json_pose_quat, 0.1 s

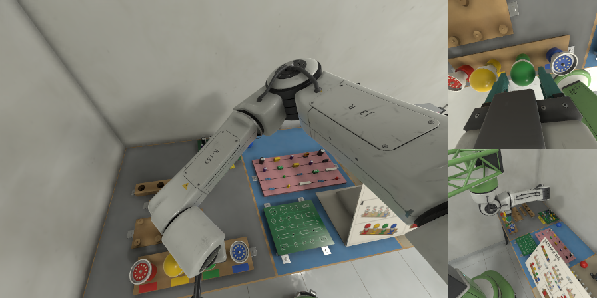R 574 162 103, 0 0 -100, -41 -91 0, 65. Base. Camera 506 153 615, 53 -35 -77, -55 -83 0
{"arm": {"position": [0.574, 0.162, 0.103], "rotation": [0.001, -0.977, 0.211, 0.000], "gripper": 0.065}, "base": [0.000, 0.000, 0.000]}

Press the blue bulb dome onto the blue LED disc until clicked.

{"arm": {"position": [0.580, 0.153, 0.139]}}
